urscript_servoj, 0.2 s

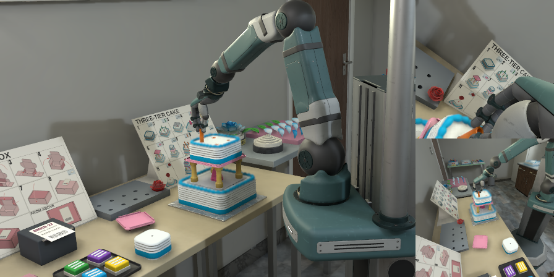R joints 57 9 111 19 -3, 362 -448 1031, 0 -7 -100, 58 -81 5, 5, tips 15 36 124, 24 56 125, 6 55 126. Torso joints 570. Base. Camera 332 1171 1413, 1 -97 -25, -100 1 -5
servoj([1.0011, 0.1621, 1.9438, 0.3342, -0.0590])
rq_move(242)
set_thumb([0.015, 0.036, 0.124])
set_index([0.024, 0.056, 0.125])
set_middle([0.006, 0.055, 0.126])
set_torso([0.570])
set_base([0.000, 0.000, 0.0000])

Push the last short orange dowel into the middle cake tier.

servoj([1.0003, 0.1644, 1.9373, 0.3453, -0.0571])
rq_move(255)
set_thumb([0.015, 0.041, 0.123])
set_index([0.024, 0.054, 0.124])
set_middle([0.006, 0.052, 0.124])
set_base([0.000, 0.000, 0.0003])
